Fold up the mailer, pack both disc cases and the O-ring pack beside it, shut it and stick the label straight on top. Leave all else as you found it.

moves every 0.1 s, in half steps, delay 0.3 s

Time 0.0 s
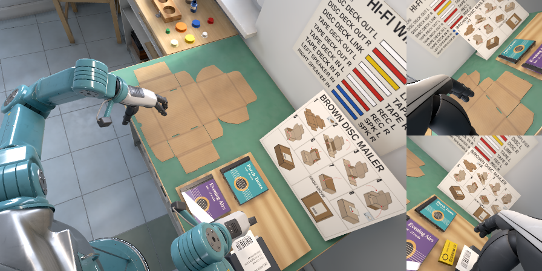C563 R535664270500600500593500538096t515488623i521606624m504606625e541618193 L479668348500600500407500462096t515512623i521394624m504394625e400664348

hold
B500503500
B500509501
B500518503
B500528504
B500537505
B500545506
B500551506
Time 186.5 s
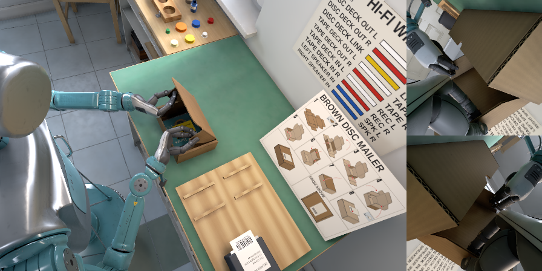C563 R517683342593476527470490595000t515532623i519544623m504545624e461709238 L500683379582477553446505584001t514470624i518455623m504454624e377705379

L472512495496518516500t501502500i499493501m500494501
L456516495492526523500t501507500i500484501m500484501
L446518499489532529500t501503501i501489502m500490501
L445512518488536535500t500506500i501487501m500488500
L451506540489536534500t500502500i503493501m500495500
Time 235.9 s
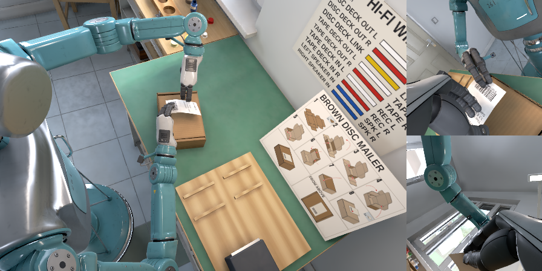C563 R496684366517532593491406534000t515540624i521551626m504552625e493695242 L509682382500600496499504600024t515473624i521434625m504433625e445649404

R500546500 L518536467
R499538498 L508542486
R497520499 L502536496
L500528500
R500502500 L500522500
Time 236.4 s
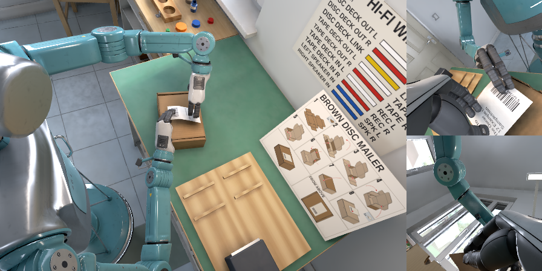C563 R497692365523532592493406535000t515540624i521551626m504552625e491697241 L516688370499600497498503600024t515473624i521434625m504433625e450651398

L500520500
L500514500
hold
hold
hold
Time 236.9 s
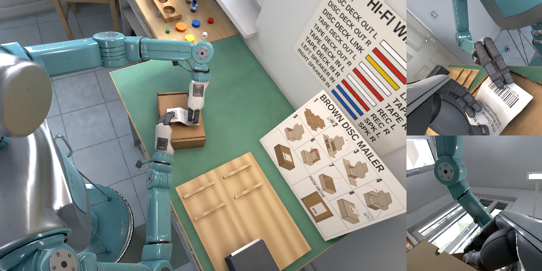C563 R497695364523532592493406535000t515540624i521552626m504552625e492696241 L516696370500600496498504600024t515473624i521434625m504434625e450654396

hold
Lm500500501
R498498501
hold
hold
hold
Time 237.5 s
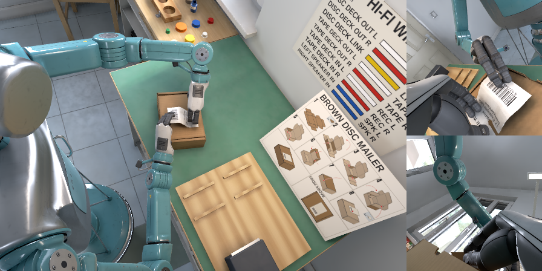C563 R497695364523532592493406535000t515540624i521552626m504552625e492696241 L516697370500600496498504600024t515473624i521434625m504434625e450655396

R501500497500494500500
R502500492500488500500 Li501499500
R506500490500486500500 Li500499500
R504500491500486500500
R503500494500490500500 Lm500500499
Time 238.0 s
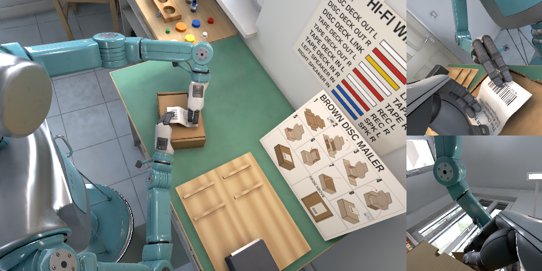C563 R497694364520532592492406534000t515540624i521552626m504552625e495693240 L516697370500600496498504600024t515473624i521434625m504434626e450654397

hold
hold
hold
L500506500i500501500
L499512498
